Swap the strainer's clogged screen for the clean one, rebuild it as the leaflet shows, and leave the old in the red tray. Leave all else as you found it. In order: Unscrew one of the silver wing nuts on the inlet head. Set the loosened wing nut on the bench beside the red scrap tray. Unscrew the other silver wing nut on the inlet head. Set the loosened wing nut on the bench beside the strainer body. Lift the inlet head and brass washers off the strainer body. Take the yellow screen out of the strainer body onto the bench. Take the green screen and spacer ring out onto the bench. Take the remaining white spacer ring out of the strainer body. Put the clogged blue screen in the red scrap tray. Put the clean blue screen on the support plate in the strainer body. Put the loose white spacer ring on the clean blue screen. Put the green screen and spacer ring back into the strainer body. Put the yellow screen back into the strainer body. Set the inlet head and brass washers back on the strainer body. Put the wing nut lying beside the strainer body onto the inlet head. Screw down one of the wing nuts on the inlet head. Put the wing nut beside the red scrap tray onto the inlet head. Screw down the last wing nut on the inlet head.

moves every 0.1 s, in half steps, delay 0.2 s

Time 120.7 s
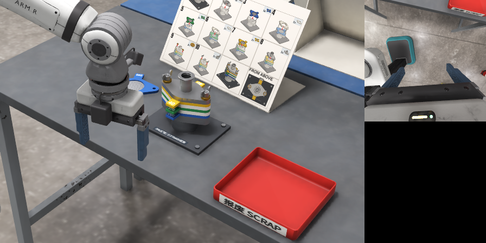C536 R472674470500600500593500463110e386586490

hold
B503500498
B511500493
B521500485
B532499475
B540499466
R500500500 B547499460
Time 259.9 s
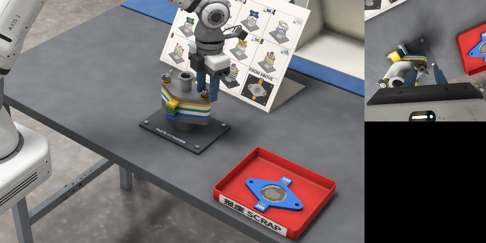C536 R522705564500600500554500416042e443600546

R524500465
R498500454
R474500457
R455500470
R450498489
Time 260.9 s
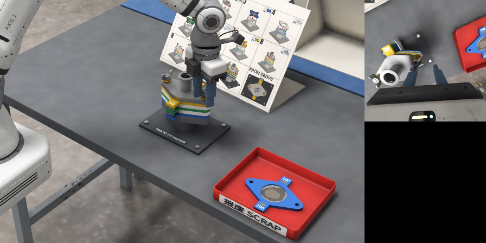C536 R519705559500600500554500416042e440599544

R549502514
R546500492
R533500472
R508498458
R486500453
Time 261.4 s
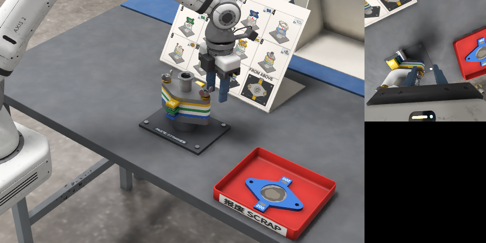C536 R529706562500600500554500416042e448604546

R464500464
R453500480
R452500502
R463500522
R486500539
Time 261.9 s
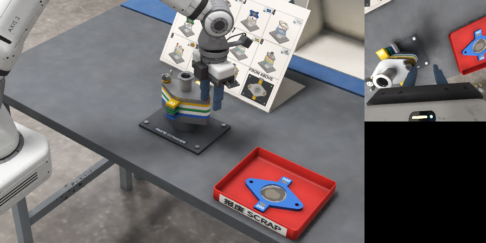C536 R522706555500600500554500416042e444601543

R508500546
R532500540
R547500524
R550500503
R539500482
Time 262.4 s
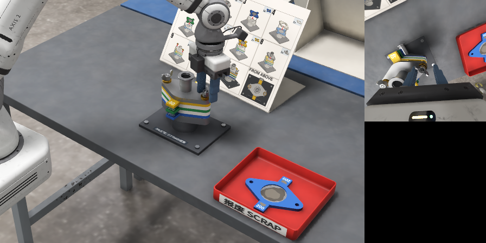C536 R523706564500600500554500416042e443600546

R518500463
R496500454
R472500459
R455500470
R450500491
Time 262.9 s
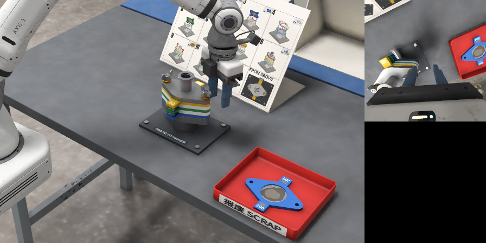C536 R528706558500600500554500416042e448604545

R457500514
R476500535
R498500544
R522500541
R538500534
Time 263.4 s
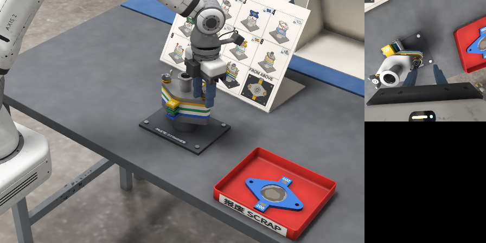C536 R519706559500600500554500416041e441599544

R541500522
R536500510
R526500499
R522500491
R519500489
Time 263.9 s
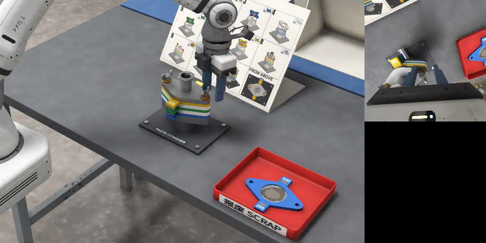C536 R525706566499600500555501416043e446603547

hold
hold
R506496492
R502490496
R500476496
R500458494
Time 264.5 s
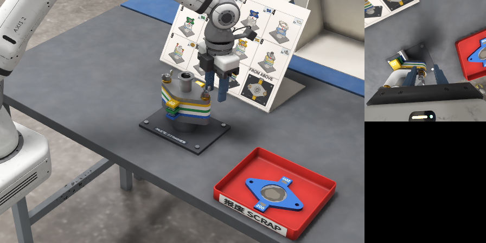C536 R527706566499600500555501416043e447604547

R494436492
R486422491500500498538
R462420490500500500500
R440424489
R425432486
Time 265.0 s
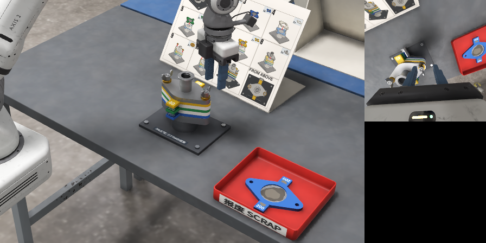C536 R524693564501600500554500416042e438598545

R421440484
R433454487
R450466489
R474482495
R490494497
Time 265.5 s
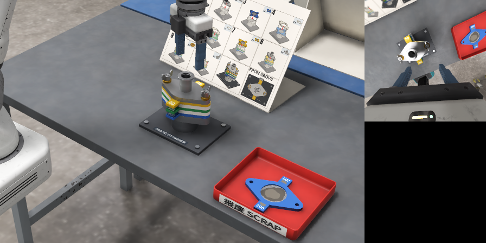C536 R508678561501600500554500416078e422590542

hold
hold
hold
hold
hold
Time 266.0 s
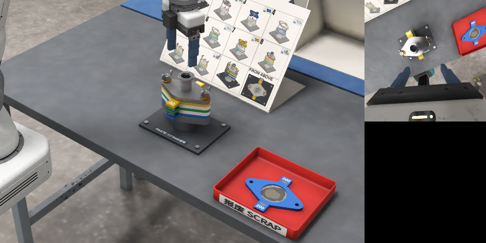C536 R505676560500600500554500416080e418589541

hold
hold
hold
hold
hold
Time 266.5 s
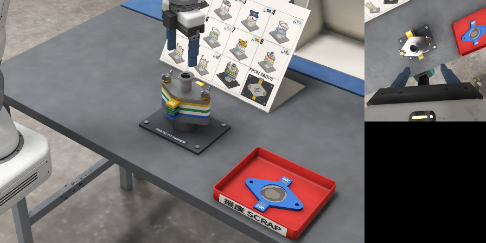C536 R505676560500600500554500416080e418589541

done
